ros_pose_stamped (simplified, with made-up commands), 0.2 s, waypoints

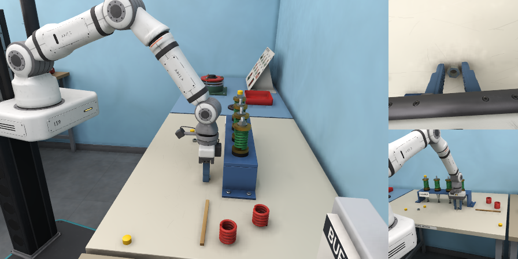R 683 44 13, 0 0 -100, -29 96 0, 28. Base. Camera 928 -724 507, -32 87 -38, 94 35 1
pose: {position: {x: 0.6833, y: 0.0441, z: 0.0134}, orientation: {x: 0.145, y: -0.989, z: 0.001, w: 0.003}}
gripper: {position: 0.0282}
base: {forward: 0.0000, left: 0.0000, turn_left: 0.000}

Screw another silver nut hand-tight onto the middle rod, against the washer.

pose: {position: {x: 0.6835, y: 0.0442, z: 0.0220}, orientation: {x: 0.145, y: -0.989, z: 0.001, w: 0.002}}
base: {forward: 0.0001, left: 0.0000, turn_left: 0.000}
